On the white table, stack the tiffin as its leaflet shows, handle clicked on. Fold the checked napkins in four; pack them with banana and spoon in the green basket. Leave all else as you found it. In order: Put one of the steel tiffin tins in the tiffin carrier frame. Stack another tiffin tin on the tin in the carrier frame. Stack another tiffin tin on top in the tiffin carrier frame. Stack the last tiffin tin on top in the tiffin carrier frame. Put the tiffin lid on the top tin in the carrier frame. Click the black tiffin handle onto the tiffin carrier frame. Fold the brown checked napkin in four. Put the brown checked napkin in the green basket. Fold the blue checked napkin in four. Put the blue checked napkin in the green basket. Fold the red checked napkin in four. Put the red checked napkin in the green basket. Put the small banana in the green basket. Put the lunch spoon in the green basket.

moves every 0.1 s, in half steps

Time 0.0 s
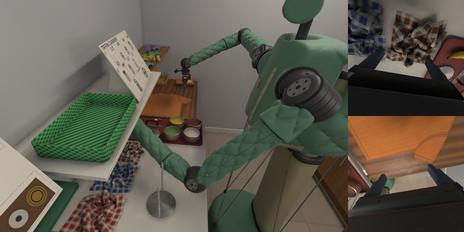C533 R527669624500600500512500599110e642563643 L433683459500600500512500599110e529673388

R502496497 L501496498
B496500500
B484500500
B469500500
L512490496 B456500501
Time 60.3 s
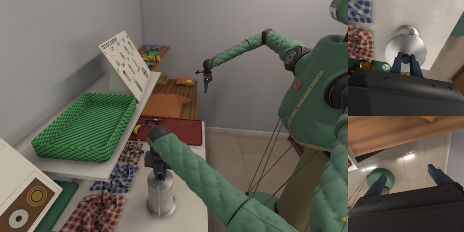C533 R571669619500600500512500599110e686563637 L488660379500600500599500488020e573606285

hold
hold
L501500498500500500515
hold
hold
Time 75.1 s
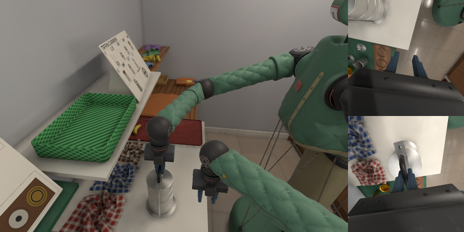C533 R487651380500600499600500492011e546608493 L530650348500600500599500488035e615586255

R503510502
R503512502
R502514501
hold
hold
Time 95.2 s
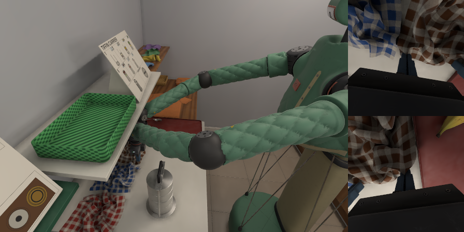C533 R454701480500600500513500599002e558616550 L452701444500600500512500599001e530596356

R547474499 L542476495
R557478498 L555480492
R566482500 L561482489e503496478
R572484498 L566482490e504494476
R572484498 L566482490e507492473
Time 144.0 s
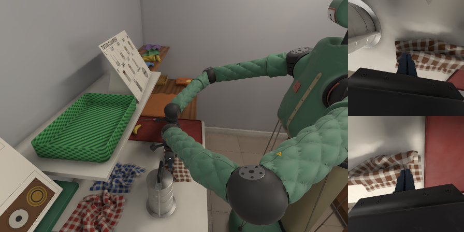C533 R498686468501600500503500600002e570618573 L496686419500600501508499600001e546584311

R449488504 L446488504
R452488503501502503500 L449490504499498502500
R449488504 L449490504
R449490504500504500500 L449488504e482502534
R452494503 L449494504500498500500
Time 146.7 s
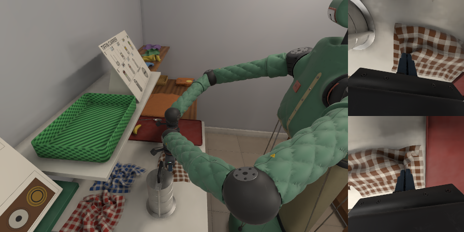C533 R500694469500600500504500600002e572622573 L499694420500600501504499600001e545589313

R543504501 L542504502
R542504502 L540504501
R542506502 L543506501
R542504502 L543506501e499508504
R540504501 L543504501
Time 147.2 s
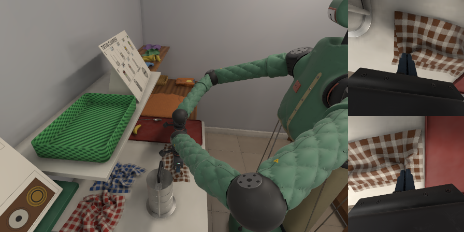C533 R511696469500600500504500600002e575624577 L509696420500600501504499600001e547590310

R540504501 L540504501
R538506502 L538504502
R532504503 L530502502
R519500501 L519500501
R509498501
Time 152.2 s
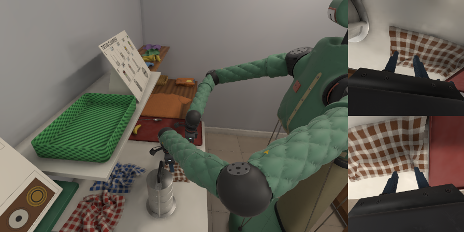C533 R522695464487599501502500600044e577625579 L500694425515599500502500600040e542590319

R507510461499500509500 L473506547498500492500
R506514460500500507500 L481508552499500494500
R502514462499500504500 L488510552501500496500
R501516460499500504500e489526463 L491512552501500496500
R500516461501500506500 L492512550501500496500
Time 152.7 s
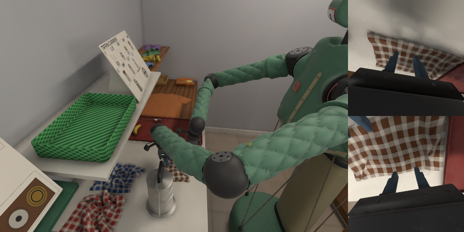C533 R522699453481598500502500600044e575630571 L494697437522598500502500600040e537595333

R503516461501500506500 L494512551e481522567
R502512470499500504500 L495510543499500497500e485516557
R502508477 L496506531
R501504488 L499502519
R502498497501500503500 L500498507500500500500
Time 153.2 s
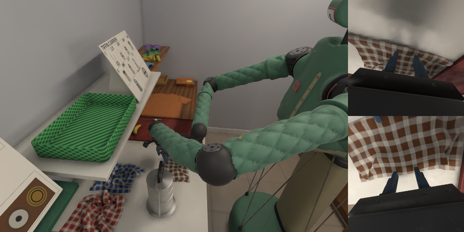C533 R522702446478598500502500600044e572633565 L492700447524597500502500600040e534597343

R503496499 L502496501
hold
hold
hold
R499502502 L500506500
R499506502 L497514501
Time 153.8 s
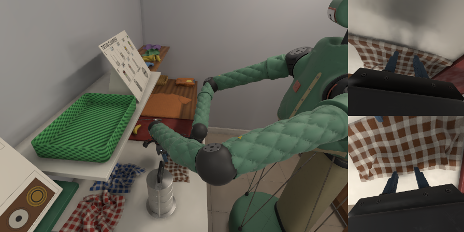C533 R522702446477597501502500600044e573633565 L492701447524597500502500600040e534598343

R499508502 L497518501
R499508502 L497516501
R502508501 L500512500
R503506499 L503508499
R503502499
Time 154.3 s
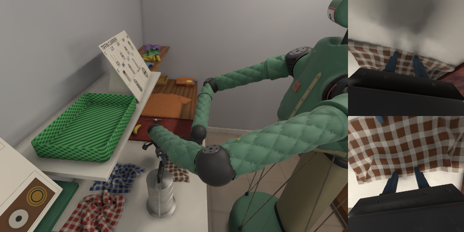C533 R522705446477597501502500600044e573634564 L491705447524597500502500600040e534601345

L503500499
R502500501
hold
R502500501500500500495 L503500499500500500495
hold
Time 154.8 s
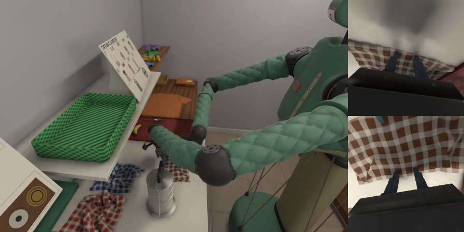C533 R522705446477597501502500600039e573634564 L491705447524597500502500600035e534601345

hold
hold
R502500501500500500495 L503500499500500500496
hold
R502500501500500500496 L503500499500500500495
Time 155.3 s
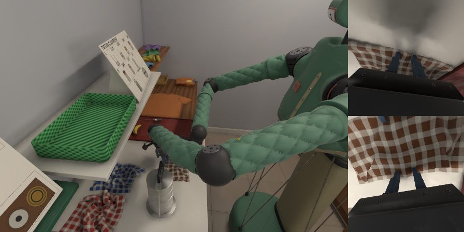C533 R522705446477597500502500600030e573634564 L491705447524597500502500600026e534601345

hold
R502500501500500500495 L503500499500500500496
hold
R502500501500500500495 L503500499500500500496
hold
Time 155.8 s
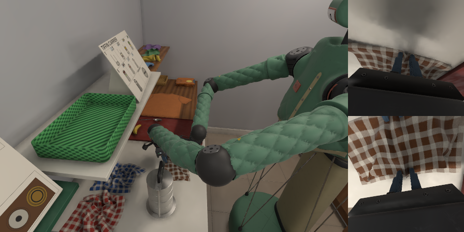C533 R522705446477597500502500600021e573634564 L491705447524597500502500600019e534601345

R502500501500500500496 L503500499500500500495
hold
R502500501500500500495 L503500499500500500496
hold
R502500501500500500497 L503500499500500500496
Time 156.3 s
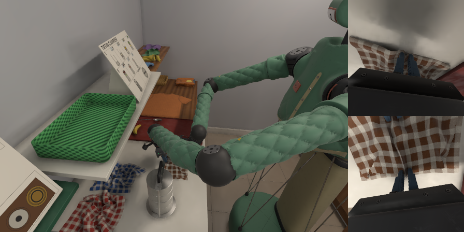C533 R522705446477597500502500600008e573634565 L491705447524597500502499600009e534601344

hold
R503500499500500500497 L501502498499500502497
hold
L503502499498500499497
hold
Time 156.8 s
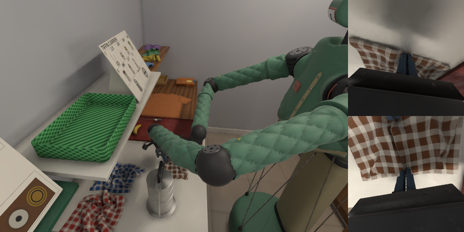C533 R522705446477597500502500600004e573634564 L491705447525597500502500600002e534601345

L503502499500500500500
R503500502500500500490
hold
hold
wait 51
R503490499 L501490498
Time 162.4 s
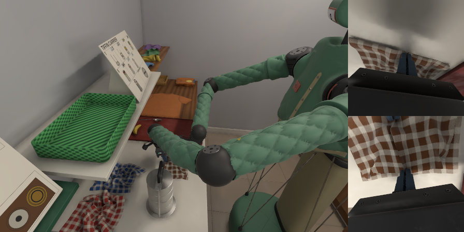C533 R522705446477597500502500600003e573634565 L491705447524597500502500600002e534601345

R504478501 L501480498
R504468501 L500468500
R504462501 L502462501e494486508
R504458501 L502456501
R504454501 L502454501
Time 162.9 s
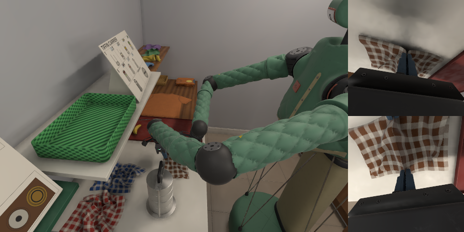C533 R522697446477597500502500600003e572631566 L491697447524597500502500600002e533596343

R506448499 L504448501
R506438499 L503438499
R506434499 L504432498e496472499
R507434500 L508432498e497470498
R510432500 L510432500e496474502
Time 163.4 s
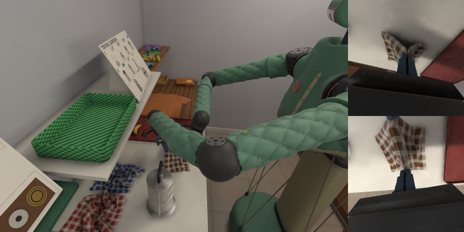C533 R523681446477597500502500600003e569624567 L492681447524597500502499600002e533588339

R514434500e492482502 L512434501e497476501
R516434499 L514436500
R518438498 L518436498
R521434498 L518434498
R521440498 L519438496
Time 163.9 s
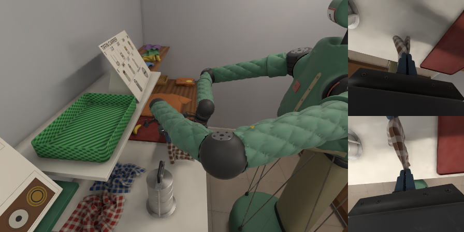C533 R527665446477597500502500600003e566618568 L496665446524597500502500600002e534580335

R517450500 L517450500
R513464499 L513462499e498484503
R507480500 L507478500e497494508
R504490501 Le495504514
hold
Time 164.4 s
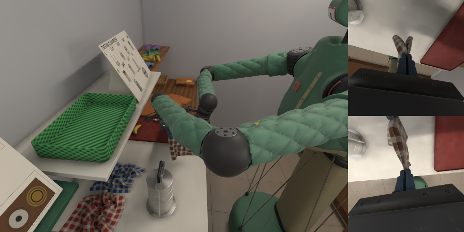C533 R529658445477597500501500600003e565614568 L498658446525597500502500600002e534576333

hold
hold
hold
hold
hold
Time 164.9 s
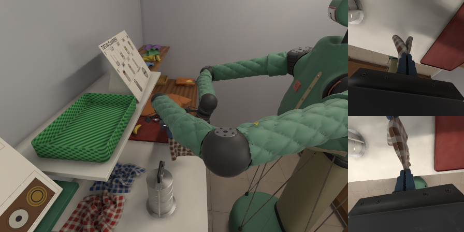C533 R529659445477597500502500600003e565614568 L498659446525597500502500600002e534576333

hold
hold
hold
hold
hold
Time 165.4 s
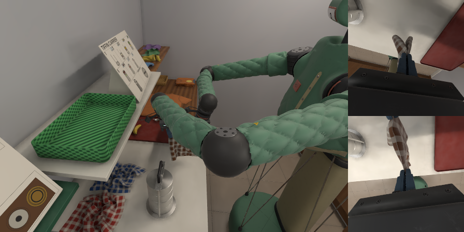C533 R529659445477597500502500600003e565614568 L498659446525597500502500600002e534576333

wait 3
R502492501 L502492501
R502480501e501492498 L502480501e496490512
R504466501e501478498 L502466501e496474512
R504454501e499462497 L502452501e496464512
R504444501e498456499 L504444501e496462512
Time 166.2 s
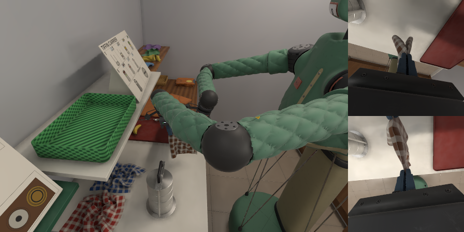C533 R529653445477597500502500600003e565609568 L498653446525597500502500600002e534570333

R502442501e498454499 L502442501e496462512
R504452501e499458497 L502452501e495466514
R502458501e501460498 L502456501e495468514
R502452501e501458498 L502452501e496464512
R504452501e501456498 L502452501e496462512
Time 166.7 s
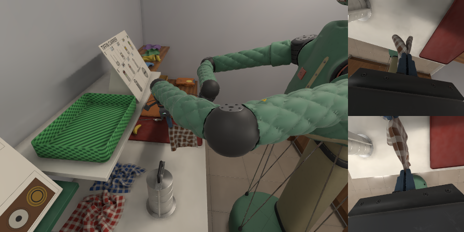C533 R529640445477597500502500600003e565597568 L498640446525597500502500600002e535558333

R504450501e500456500 L502450501e495462514
R504452501e498458499 L503452502e495464514
R502456501e501462498 L503456502e495470514
R504460501e501464498 L502460501e495470514
R503458499e501462498 L500458500e495468514
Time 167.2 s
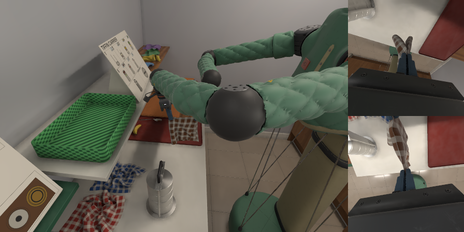C533 R529629445477597500502500600003e565586568 L498629446525597500502500600002e535547333

R503454499e501460498 L502454501e495466514
R503456502e501460498 L504456501e495466514
R503466502e503466499 L504466501e495472514
R503478502e503478499 L502478501e494484515
hold
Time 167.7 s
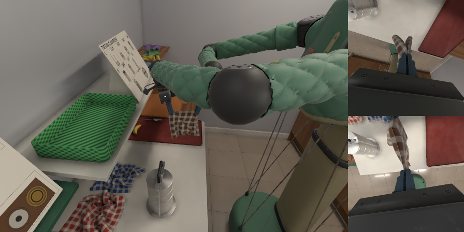C533 R529620445477597500501500600003e565576568 L498620446524597500502499600002e534537333

hold
hold
hold
hold
hold
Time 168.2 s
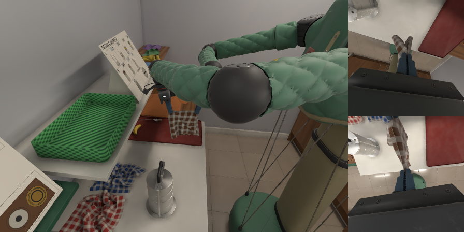C533 R529620445477597500502500600003e565576568 L498620446525597500502500600002e534537333

hold
R502484497 L502484497499500502500
R500468493499500502500 L498468492501500503500
R496446485499500504500 L495444487501500506500
R495428479501500506500 L492426480500498507500
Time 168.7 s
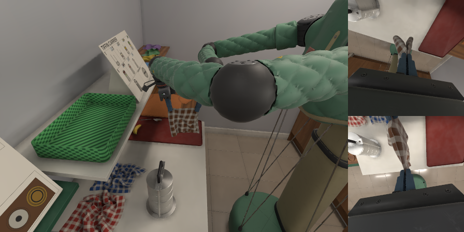C533 R528615444476597500502500600003e563574566 L497615444523597500502499600002e535535330

R493412475501498506500 L491412474500498507500e505458489
R489402473500498507500 L491406472500498507500
R489404473500498507500 L487402474500500507500
R484402474502498508500 L482402473500500507500
R474406475502498508500e472426473 L472406473499498509500e507460493
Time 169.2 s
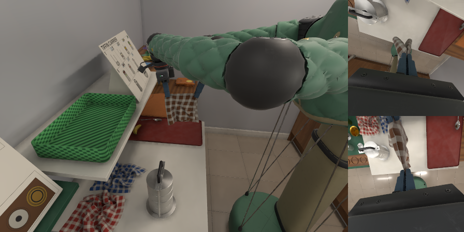C533 R525592437470595500500500600003e556561559 L493592437517599500501499600002e539523323

R464408475499500509500e474410477 L464408475499498509500e505462496
R454414475499500509500e477420477 L452414474499498512500e501462506
R447422478499498512500 L447424475499498512500
R438424477499498512500 L437424476499498512500
R434426476499498512500 L433426478499500512500
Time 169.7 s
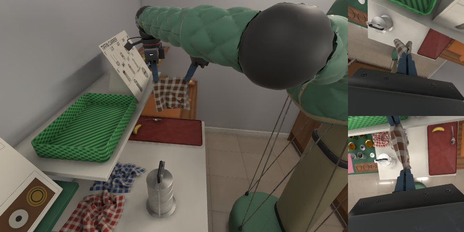C533 R511570430461592500499500600003e550541552 L480571430508600500499500600002e542512321

R437434478500498510500 L435434477499500512500
R445440481500498510500 L442440479500498510500
R459454489499500509500 L457454485500498510500e492484522
R474466492498500506500 L471468492
R490482498 L488482499
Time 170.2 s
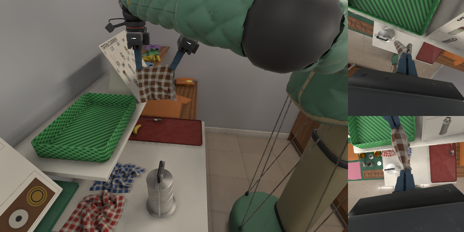C533 R498558425455589499499500600003e547533546 L467558424501600500498500600002e542506322

hold
hold
hold
hold
hold
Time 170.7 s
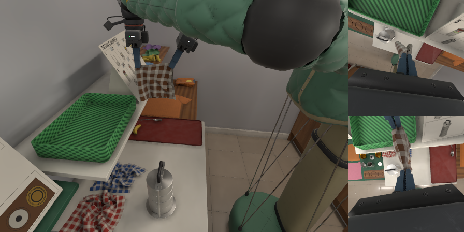C533 R497557425455589499498500600003e547532546 L466557424501600500498500600002e542506322

B504500500
B508500500
B513500500
B517500500
L499502504 B520500500
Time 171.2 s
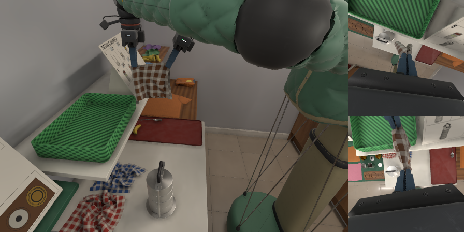C533 R493556425454589499498500600003e542532547 L461557425500600500498500600002e537506323

B521500500
B522500500
B522500500
B520500500
B517500500
